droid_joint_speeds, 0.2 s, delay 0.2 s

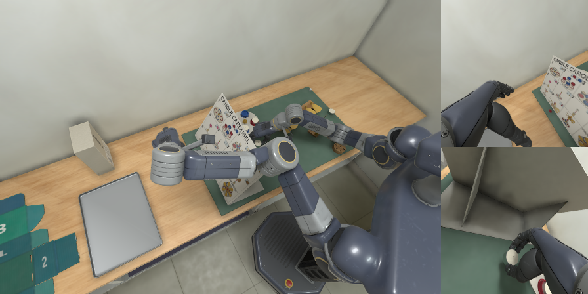R joints 38 48 -63 98 48 -78 -2, 515 -93 78, 0 -1 -100, 75 66 0, 29, tips 15 25 124, 24 69 125, 6 69 125, -10 40 59, -21 39 53. L joints -8 111 75 59 -55 -107 -57, 602 290 387, 2 -23 -97, -93 35 -10, 96, tips 15 12 123, 21 -106 124, 4 -106 125, -13 -107 122, -28 -104 102. Torso joints 536. Base. Camera 297 474 981, 32 -40 -86, -74 -67 4

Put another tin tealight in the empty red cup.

[-0.35, 0.43, 0.25, -1.06, 0.36, 0.26, -0.56, 0.85, 0.000, 0.000, 0.000, 0.000, 0.000, 0.000, 0.000, 0.000, 0.000, 0.000, 0.000, 0.000, -0.002, 0.005, -0.005, 0.00, 0.00, 0.00, 0.00, 0.00, 0.00, 0.00, 0.00, 0.000, 0.000, 0.000, 0.000, 0.000, 0.000, 0.000, 0.000, 0.000, 0.000, 0.000, 0.000, 0.000, 0.000, 0.000, -0.001, 0.000, 0.000, 0.00]
